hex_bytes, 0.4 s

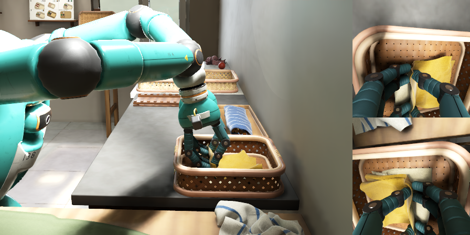R 77 342 835, 25 97 -2, -97 25 5, 0, tips 0 -9 143, 12 9 145, -12 8 145. L 79 342 925, 24 97 -2, 97 -24 -5, 0, tips 0 8 144, 12 -8 145, -12 -9 146. Base. Camera 391, 0 27 96, 100 0 0

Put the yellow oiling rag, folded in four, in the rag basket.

8017EE7F674E7F3803DD38006FB8588008D783A8008DC83E8038118038B18037FFDE080090385780073783980072A83C800800800
